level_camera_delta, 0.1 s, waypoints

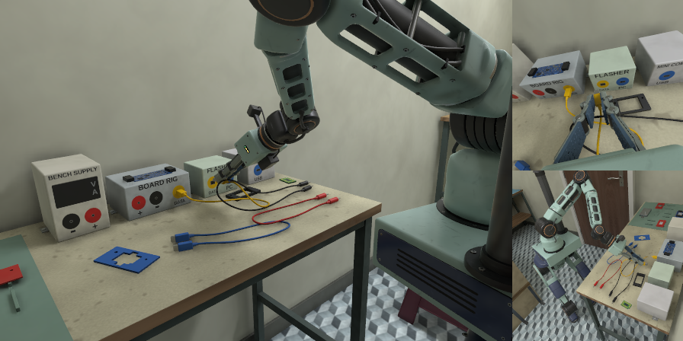R -87 262 856, -60 60 52, 65 0 76, 15. Camera 340, -1 28 96, 100 4 0

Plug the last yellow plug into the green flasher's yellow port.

R495515510500514499493
